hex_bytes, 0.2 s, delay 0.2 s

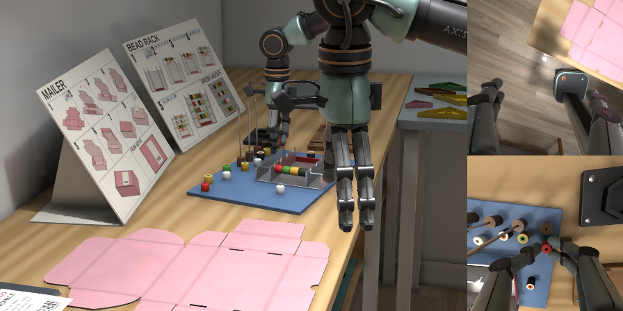R 91 561 1776, -1 100 -4, 33 4 94, 8, tips 0 -13 145, 12 12 146, -12 12 146. L 120 337 856, 0 100 0, -8 0 100, 126, tips 0 75 145, 12 -74 147, -12 -74 147. Base. Camera 599, -1 32 95, 100 2 0

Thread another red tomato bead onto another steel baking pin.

85A78F5DD7E27F45B6FFF8008008008008008008007E67FA800800800800800800000800800800800800800800800800800800800
